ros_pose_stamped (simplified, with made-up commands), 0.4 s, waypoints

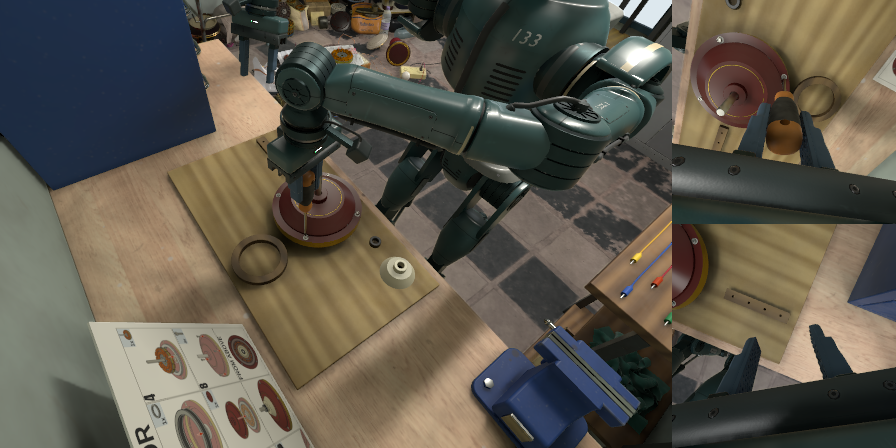R 447 -333 193, 28 20 -94, 57 -82 0, 54. L 543 27 211, -1 -2 -100, 97 23 -1, 30. Base. Camera 750 355 667, -38 -43 -82, -82 57 8
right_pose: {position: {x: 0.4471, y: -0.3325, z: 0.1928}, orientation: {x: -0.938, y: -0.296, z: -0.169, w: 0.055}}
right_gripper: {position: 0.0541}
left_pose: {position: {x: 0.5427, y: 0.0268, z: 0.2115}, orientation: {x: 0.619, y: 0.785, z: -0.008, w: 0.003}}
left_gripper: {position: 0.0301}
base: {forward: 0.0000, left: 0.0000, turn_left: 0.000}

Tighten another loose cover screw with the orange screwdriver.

right_pose: {position: {x: 0.4464, y: -0.3323, z: 0.1930}, orientation: {x: -0.938, y: -0.298, z: -0.169, w: 0.056}}
left_pose: {position: {x: 0.5422, y: 0.0271, z: 0.2086}, orientation: {x: 0.816, y: 0.578, z: -0.007, w: 0.004}}
left_gripper: {position: 0.0188}
base: {forward: 0.0002, left: -0.0004, turn_left: 0.000}
